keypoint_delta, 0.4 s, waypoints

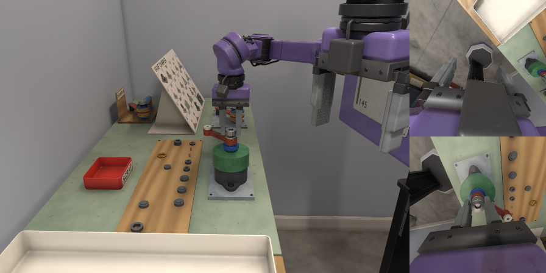R 61 344 818, 0 100 0, -99 0 13, 31. L 189 168 396, 0 100 0, -51 0 86, 94. Base. Camera 500, -1 41 91, 100 3 0

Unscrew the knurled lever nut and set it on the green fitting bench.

R500481499491499502509499500 B500500500
